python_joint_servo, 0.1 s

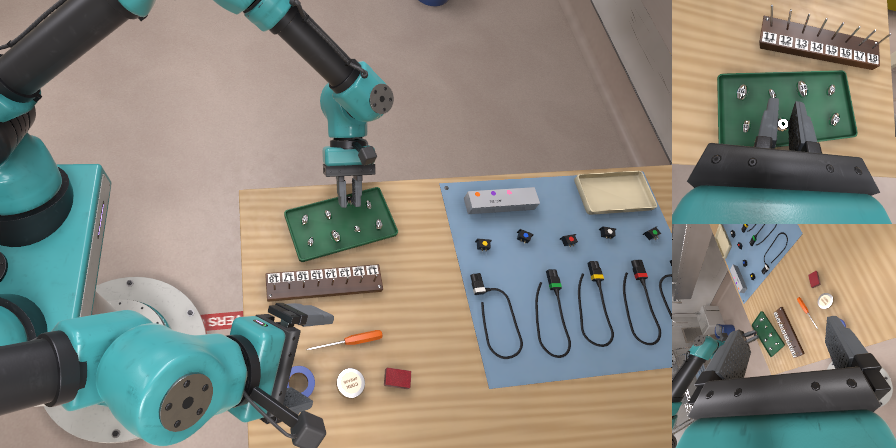R joints -6 3 131 -68 7 -89, 554 -254 304, 70 21 -69, -25 -82 -51, 94. L joints -3 48 86 41 51 66, 664 92 58, 3 -78 -63, -100 -4 0, 17. Camera 530 -365 891, 11 43 -89, 99 -7 9
right.servo_j([-0.103, 0.044, 2.289, -1.187, 0.118, -1.558])
right.gripper.move(0.094)
left.servo_j([-0.050, 0.830, 1.502, 0.724, 0.887, 1.158])
left.gripper.move(0.017)

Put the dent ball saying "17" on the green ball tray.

left.servo_j([-0.045, 0.840, 1.501, 0.728, 0.881, 1.147])
left.gripper.move(0.013)
